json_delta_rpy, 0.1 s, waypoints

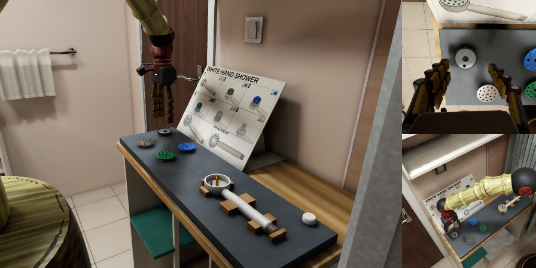R 611 482 105, -1 -2 -100, 0 -100 2, 74. Camera 134 -407 422, 55 75 -36, 81 -58 2

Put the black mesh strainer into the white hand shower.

{"arm": {"position": {"x": 1.3, "y": 1.8, "z": -5.3}, "rotation": {"roll": 1.0, "pitch": -0.4, "yaw": 0.3}}}
